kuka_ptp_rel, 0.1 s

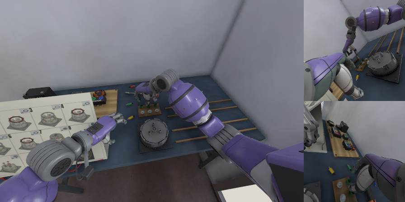R joints 49 22 -28 102 38 -76 -6, 530 -75 101, 8 3 -100, 77 64 8, 31, tips 15 24 124, 24 69 125, 6 70 125, -10 40 66. L joints 17 36 -23 136 33 -54 2, 383 59 113, 28 -26 -92, -67 63 -39, 70, tips 15 -4 125, 21 -89 125, 4 -89 125, -12 -90 122. Torso joints 488. Base. Camera 132 -20 539, 65 -17 -74, -25 -97 0

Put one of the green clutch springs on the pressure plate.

R: PTP_REL {A1 2.27, A2 -1.06, A3 -0.68, A4 -5.35, A5 2.16, A6 0.50, A7 -3.36}
R: GRIP(26.7)
R: SET_thumb({thumb_x 0.0, thumb_y 2.7, thumb_z -0.2})
R: SET_index({index_x 0.0, index_y -1.6, index_z -0.3})
L: GRIP(70.0)
